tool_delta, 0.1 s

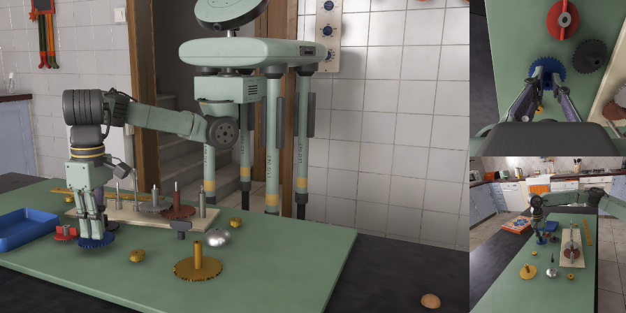R -286 334 764, 0 100 0, 25 0 97, 15. Base. Camera 395, 0 24 97, 100 0 0

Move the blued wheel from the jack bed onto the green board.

R500500508501500500485 B500500500
